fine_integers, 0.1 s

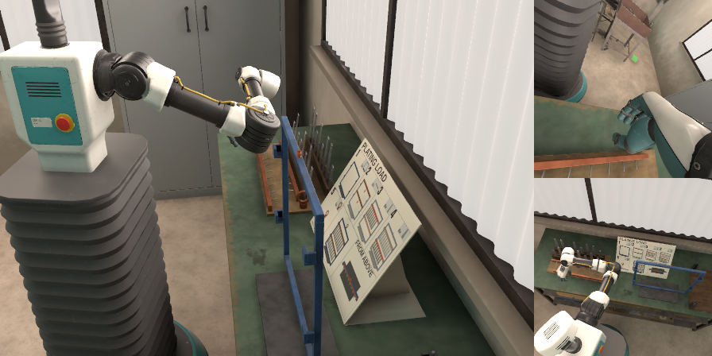R 368 -375 912, -1 -8 -100, 18 98 -8, 24, tips 15 27 125, 21 66 125, 4 66 126, -12 67 122, -28 69 109. Base. Camera -1208 -684 1681, 86 13 -49, 13 -99 -3
36769,-37529,91204,2849,31239,-1324,2424,1533,2702,12474,2096,6618,12534,409,6635,12554,-1244,6684,12174,-2776,6922,10933,0,0,0

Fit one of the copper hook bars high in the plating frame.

35606,-40613,89252,107,31395,-1555,2399,1531,2713,12477,2097,6612,12581,408,6626,12557,-1247,6738,12179,-2768,6905,10931,11,5,6
